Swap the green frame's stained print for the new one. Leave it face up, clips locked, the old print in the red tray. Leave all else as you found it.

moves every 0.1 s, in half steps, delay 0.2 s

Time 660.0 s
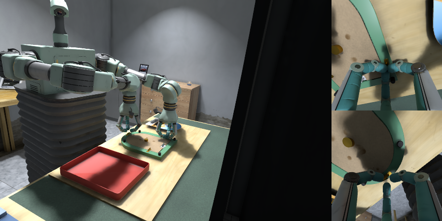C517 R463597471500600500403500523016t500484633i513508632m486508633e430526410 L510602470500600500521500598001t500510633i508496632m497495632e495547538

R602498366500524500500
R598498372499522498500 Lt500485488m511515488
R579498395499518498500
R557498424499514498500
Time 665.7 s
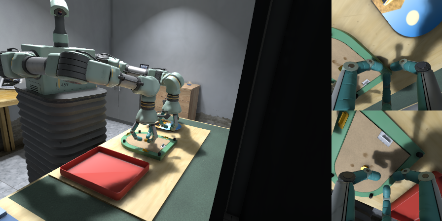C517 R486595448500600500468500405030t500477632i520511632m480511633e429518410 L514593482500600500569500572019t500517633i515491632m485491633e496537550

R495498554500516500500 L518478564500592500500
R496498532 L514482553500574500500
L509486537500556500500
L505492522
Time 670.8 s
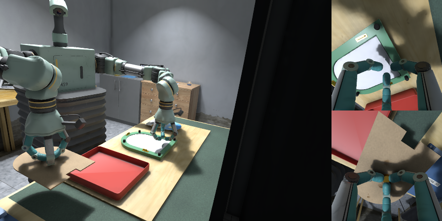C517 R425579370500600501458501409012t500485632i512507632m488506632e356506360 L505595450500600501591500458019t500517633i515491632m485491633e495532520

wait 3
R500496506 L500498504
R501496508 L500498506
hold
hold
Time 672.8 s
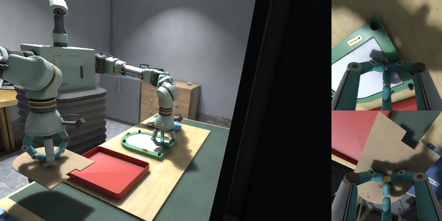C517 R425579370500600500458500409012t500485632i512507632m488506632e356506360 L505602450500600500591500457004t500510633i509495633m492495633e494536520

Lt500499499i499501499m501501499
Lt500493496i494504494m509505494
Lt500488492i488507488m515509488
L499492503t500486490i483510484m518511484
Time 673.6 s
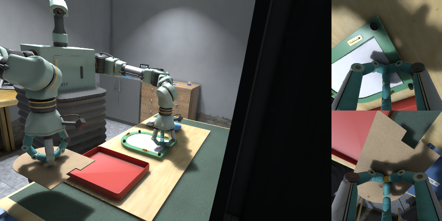C517 R426579370500600500458500409012t500485632i512507632m488507632e356506360 L505602450500600500591500457000t500509632i506496632m495496632e494536520

L487432479
L472428455497500497500
L456432427491500495500
L436448395488500492500e473490420
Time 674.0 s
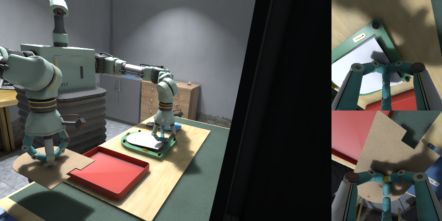C517 R426579370500600500458500409012t500485632i512507632m488507632e356506360 L504594448500600500591500457000t500509632i506496632m495496632e494530518

L419462371483500490500
L410474354480500489500
L405482347479500487500
Ri489492490m510493492 L408486348479500487500
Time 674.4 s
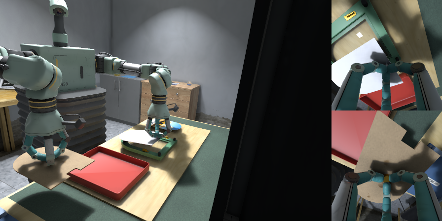C517 R425579370500600500458500409012t500485632i512507632m488507632e356506360 L495586432504600493590494458000t500509632i506496632m495496632e490529505

L411490355482498488500
L422494368
L435498386491500495500
L453500414
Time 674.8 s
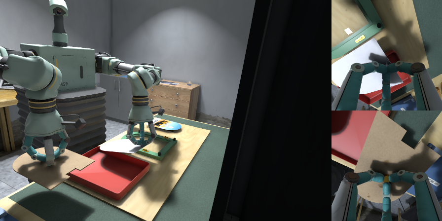C517 R425579370500600500458500409012t500485632i512507632m488506632e356506360 L482584408511598484590484459000t500509632i506496632m495496632e480529486

L467500442
L480498469497500499500
hold
hold
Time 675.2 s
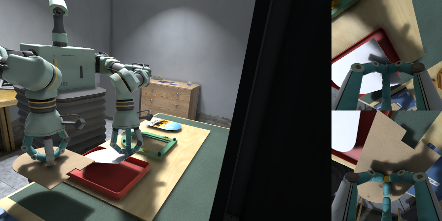C517 R425579370500600500458500409012t500485632i512507632m488506632e357506360 L475585394512598482590481459000t500509632i506496632m495496632e470529476

hold
hold
L501510502
L501526502
L503548503
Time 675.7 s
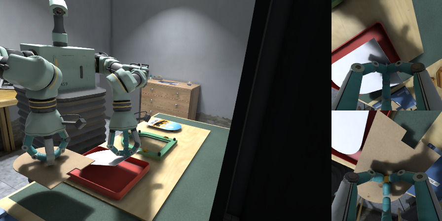C517 R426579370500600500458500409012t500485632i512507632m488506632e357506360 L474585393512597481589481460000t500509632i506496632m495496632e470529475

L502562504
L502564504498498501500
L499562503
L499556503
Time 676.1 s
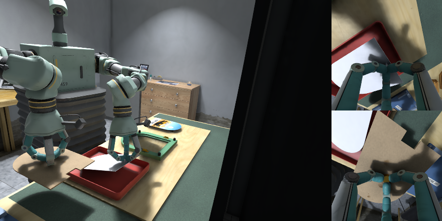C517 R425579370500600500458500409012t500485632i512507632m488506632e357506360 L474591393512597481589481460000t500509632i506496632m495496632e469533475

L500552504
L500542504
L500530504
hold
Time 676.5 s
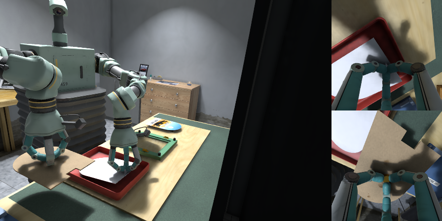C517 R425579370500600500458500409012t500485632i512507632m488506632e357506360 L475601393512597481590481460000t500509632i506496632m495496632e468540475

L499506503
Lt500491493i490507490m510507490
L499496503t500500498i500501497m499501497
Lt500507500i508496500m490496500
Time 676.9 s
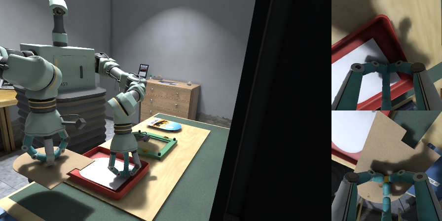C517 R425579370500600500458500409012t500485632i512507632m488506632e357506360 L475604393512597481590482460000t500510633i506496632m495496632e468541475

Lt500508500i509496501m490496501
Li507496502m492496502
hold
Lt500501500
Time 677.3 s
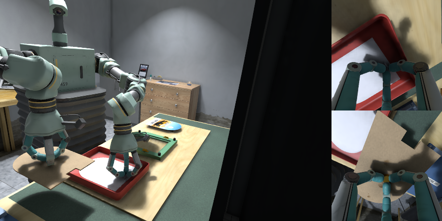C517 R425579370500600500458500409012t500485632i512507632m488506632e357506360 L475604393512597481590481460012t500516632i512493631m489493631e468541475

Lt500499500
L500494504t500499500
L498484505
L499470507
L504444516e513478505
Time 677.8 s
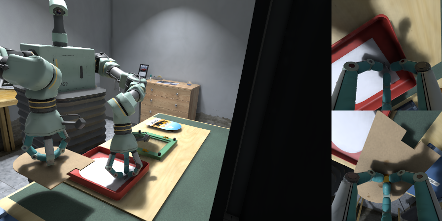C517 R425579370500600500458500409012t500485632i512507632m488506632e357506360 L475604393512597481590481460018t500517633i515491632m485491632e468541475

L511422530t500504500i504498500m496498500
L522408556498496501500t500513500i511494500m489494500
L531406583497490503500t500517505i517490507m483490507
L538420614493480509500t500515507
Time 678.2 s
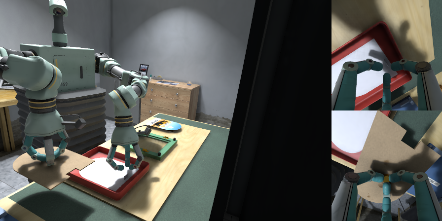C517 R425579370500600500458501409012t500485632i512507632m488506632e356506360 L476596395512597481590481461023t500520633i517490633m483490632e470538477

L541438639489470515500t500508505
L544458660484458524500
L544474670482450529500t500501500
L542486677480442535500t500502501
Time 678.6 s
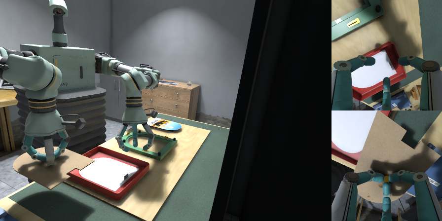C517 R426579370500600500458501409012t500485632i512507632m488506632e356506360 L482584414509597477595485474058t500537639i532481639m468481639e486533498

L541492680481440536500t500501500
L542494682481438538500
L542494682484440539500
L542494682485440541500
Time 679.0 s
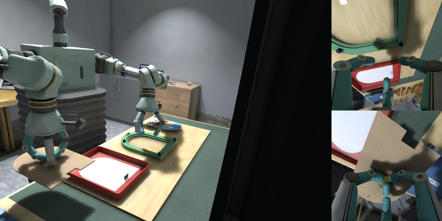C517 R426579370500600500458500409012t500485632i512507632m488506632e356506360 L488582440500595467600502505059t500538639i532481639m467481639e495541528

L542496682487440542500
L542496682488442544500
L541496680489442546500
L541494680492444547500
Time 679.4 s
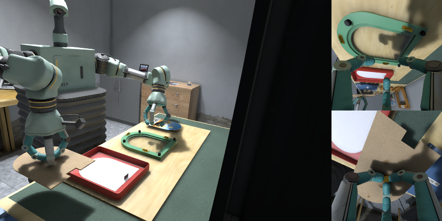C517 R426579370500600500458500409012t500485632i512507632m488506632e356506360 L495582468491591459590525535059t500538639i532481639m467481639e493548559

L541494680492444549500
L541494680495446550500
L542496676495448550500
L540502666495452545500
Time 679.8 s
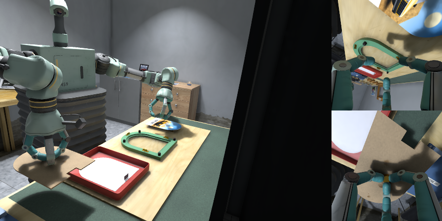C517 R426579370500600500458500409012t500485632i512507632m488506632e356506360 L500581491483586452571545555059t500538639i532481639m467481639e485548580

L538510651497458540500
L532526628498468531500
Ri489491490m509493493 L529540605499478522500
L525552580499488513500
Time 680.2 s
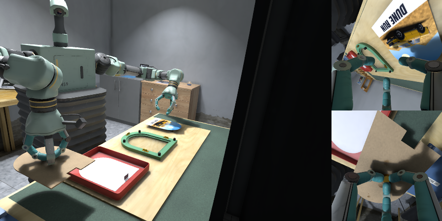C517 R426579370500600500458500409012t500485632i512507632m488506632e356506360 L507583519476579444540561569059t500538639i532481639m467481639e472540602

L522558562
L517552545
L509540531
L503524518
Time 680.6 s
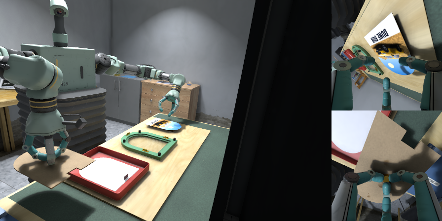C517 R426579370500600500458500409012t500485632i512507632m488506632e357506360 L511590529474577442532563570059t500538639i532481639m467481639e469539605

L499510509502500499500
hold
hold
hold
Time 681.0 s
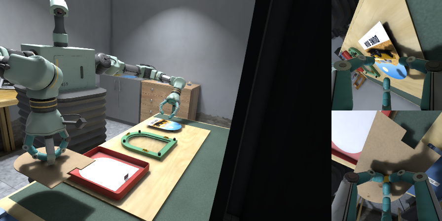C517 R426579370500600500458500409012t500485632i512507632m488506632e357506360 L512594532474578442532563571059t500538639i532481639m467481639e469540605

hold
hold
L497496497
hold
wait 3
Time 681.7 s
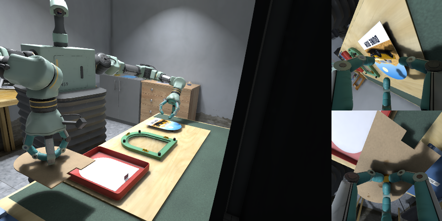C517 R426579370500600500458500409012t500485632i512507632m488506632e357506360 L512594532474578443532563571059t500538639i532481639m467481639e469540605

L497508499
L497520497
L496532495
L493536490
L490528481
L484516472
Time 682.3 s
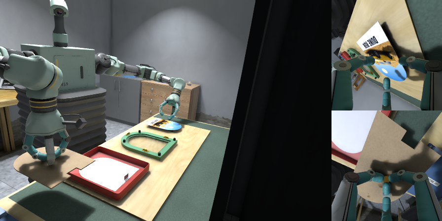C517 R426579370500600500458500409012t500485632i512507632m488506632e357506360 L512597531474578443532563571059t500538639i532481639m467481639e469541605

L483506470
L485500474t500498498i497502495m504502495
L489500483498500501500t500495494i496502494m504503494
L493500490494500502500i496502495m504503495
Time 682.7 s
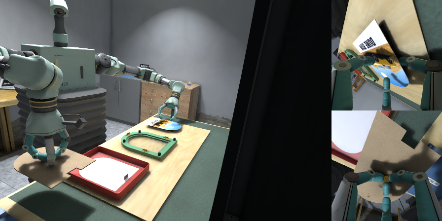C517 R426579370500600500458500409012t500485632i512507632m488506632e357506360 L510600528474578443532563571059t500538639i532481639m467481639e469543604

L497500497493500505500i496502497m504502497
L498500501493500503500t500499499i496503499m504502499
L499498503493500503500t500499499
L499498503493500503500t500498500i495503500m504502500
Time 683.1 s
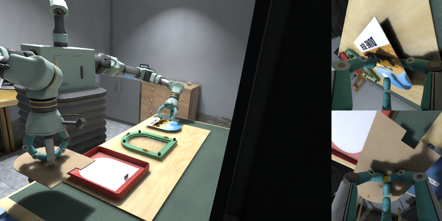C517 R426579370500600500458500409012t500485632i512507632m488506632e357506360 L509601526473576441531565569047t500533633i527484633m473485633e470545603

L499500503491500504500t500498501i495503500m504502500
L499500503491502504500t500498501i495503500m504502500
L499500503491500504500i495503500m504503500
L500500504491500504500t500495500i495503499m504503500
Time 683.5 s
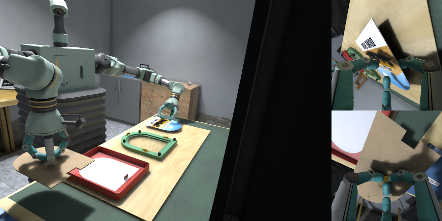C517 R426579370500600500458500409012t500485632i512507632m488506632e357506360 L509600526473574439531567568038t500529632i522487633m477487633e469545603

L498500505491500504500i495503500m504503500
L498498505489500505500t500495500i495503500m505502500
L498496505491500504500t500496500i496502500m505502500
L500496506491500504500t500496501i495503500m505502500
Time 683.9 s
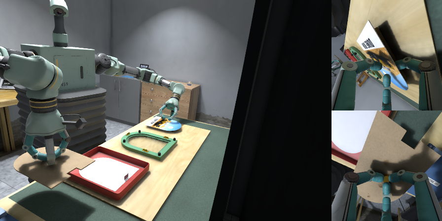C517 R426579370500600500458500409012t500485632i512507632m488506632e357506360 L510600527471571436529571564025t500523632i516491633m482490633e469545604

L500496506493500503500t500496500i495503500m504503500
L500496506493500503500t500495500i495503500m504503500
L500496504493500503500t500495500i495503500m504503500
L500494504493500503500t500495500i495503500m505503500
